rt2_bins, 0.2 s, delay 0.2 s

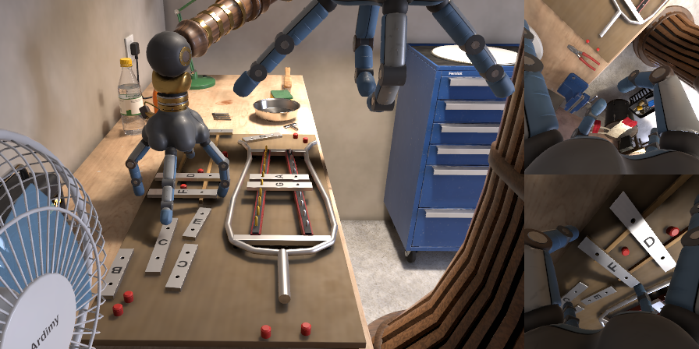R 718 64 35, 0 0 -100, -100 0 0, 153, tips 0 -86 179, 146 0 158, 0 87 179, -146 0 158. L 417 414 338, 0 0 -100, 0 -100 0, 36, tips 0 28 163, 146 0 158, 0 -28 163, -146 0 157. Base. Camera 534 932 499, 1 -90 -44, -100 -1 0

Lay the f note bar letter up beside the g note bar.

0 127 128 127 128 128 128 55 128 128 128 128 128 128 128 128 128 128 128 128 128 128 128 128 128 128 208 128 128 128 128 128 128 128 128 128 128 128 128 128 128 128
